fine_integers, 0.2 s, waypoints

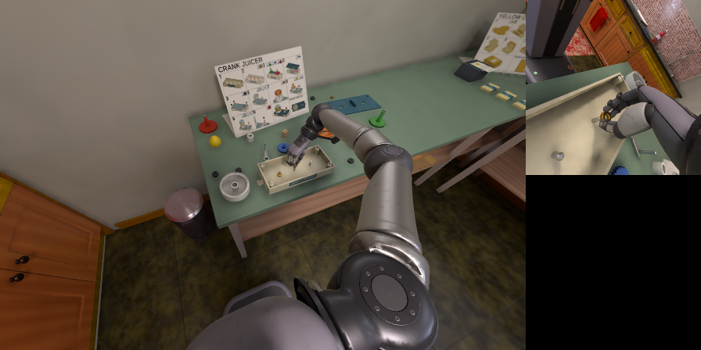R 496 -318 60, 0 0 -100, -25 97 0, 11, tips 12 25 104, 20 49 105, 5 50 105, -8 37 47. Base. Head -22 55. Camera 118 -30 633, 53 -21 -82, -37 -93 0
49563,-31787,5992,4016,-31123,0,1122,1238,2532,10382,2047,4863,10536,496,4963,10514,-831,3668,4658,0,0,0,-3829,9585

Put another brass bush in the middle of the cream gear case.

49492,-31717,5294,4009,-31122,0,0,1313,3839,9982,1864,4097,10254,453,4312,10244,-829,3672,4651,-2,2,2,-3812,9570
